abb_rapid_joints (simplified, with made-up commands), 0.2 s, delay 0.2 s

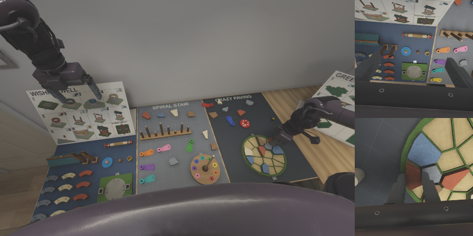R joints 62 85 -94 83 -57 1 50, 352 -553 45, 0 0 -100, -63 78 1, 26. L joints 136 43 -133 98 -78 30 136, 497 278 346, 0 0 -100, 0 -100 0, 110. Torso joints 808. Base. Head -8 56. Camera 125 -11 705, 55 -8 -83, -14 -99 0
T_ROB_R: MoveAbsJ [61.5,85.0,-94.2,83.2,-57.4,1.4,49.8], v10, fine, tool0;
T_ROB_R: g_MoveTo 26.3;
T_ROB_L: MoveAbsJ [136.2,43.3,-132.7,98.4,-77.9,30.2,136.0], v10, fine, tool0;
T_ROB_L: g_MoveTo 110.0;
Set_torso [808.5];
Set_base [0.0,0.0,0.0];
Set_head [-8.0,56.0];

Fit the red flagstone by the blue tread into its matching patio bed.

T_ROB_R: MoveAbsJ [60.3,84.1,-94.7,82.5,-55.2,1.1,50.4], v30, fine, tool0;
T_ROB_R: g_MoveTo 41.6;
Set_base [-0.1,0.1,0.0];
